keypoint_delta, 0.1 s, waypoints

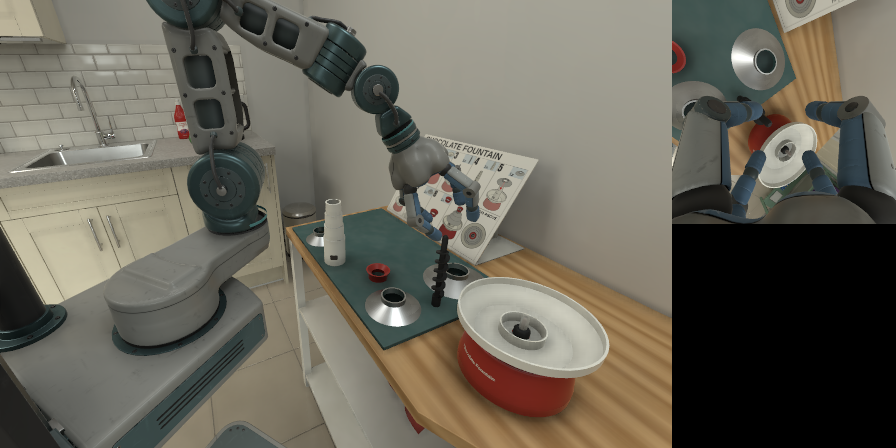R 202 244 529, 55 84 -3, 56 -39 -73, 78, tips 0 -49 157, 49 0 157, 0 49 157, -49 0 157. Base. Camera 468, -1 44 90, 100 3 0

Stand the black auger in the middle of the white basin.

R501507499496502504501499498t500500500i500500500m500500500r500500500 B500500501
